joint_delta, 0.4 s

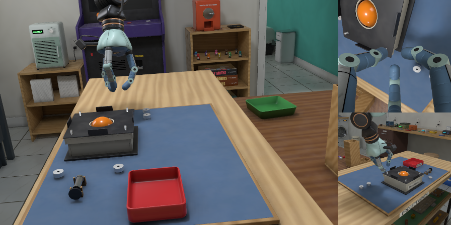R joints -27 33 83 -28 71 -32, 491 144 128, 0 -44 -90, 31 85 -42, 25, tips 0 -20 147, 18 10 147, -18 10 147. Torso joints 256. Base. Camera 583 -799 388, 4 94 -35, 100 -7 -6

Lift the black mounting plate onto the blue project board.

R482489555455511442501t500500501i500500500m500500500 B500500500
